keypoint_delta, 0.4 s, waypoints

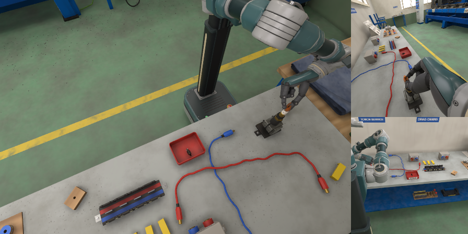R 396 603 348, -15 70 -70, -98 0 21, 0, tips 11 36 123, 16 58 126, 7 45 62, -10 43 56, -22 42 51. Base. Camera 1608, -3 89 46, 100 3 0

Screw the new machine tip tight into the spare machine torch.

R499500499520501496481501504t504483500i499515499m500500504r500498504l500498503 B500500500
